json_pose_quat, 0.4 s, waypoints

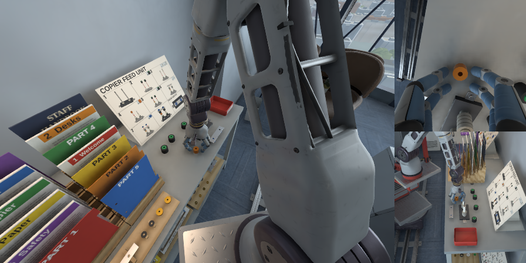R 721 112 17, 1 0 -100, 29 96 1, 40, tips 18 -28 147, 18 28 147, -18 26 146, -18 -26 146. Head -9 47. Camera 307 177 574, 67 -11 -73, -16 -99 0
{"arm": {"position": [0.721, 0.112, 0.017], "rotation": [0.003, 0.149, 0.989, 0.002], "gripper": 0.040, "thumb": [0.018, -0.028, 0.147], "index": [0.018, 0.028, 0.147], "middle": [-0.018, 0.026, 0.146], "ring": [-0.018, -0.026, 0.146]}, "head": [-0.162, 0.825]}

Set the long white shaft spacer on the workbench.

{"arm": {"position": [0.725, 0.111, 0.079], "rotation": [0.006, 0.149, 0.989, 0.002], "gripper": 0.023, "thumb": [0.018, -0.018, 0.144], "index": [0.018, 0.015, 0.143], "middle": [-0.018, 0.014, 0.143], "ring": [-0.018, -0.014, 0.142]}, "head": [-0.164, 0.824]}
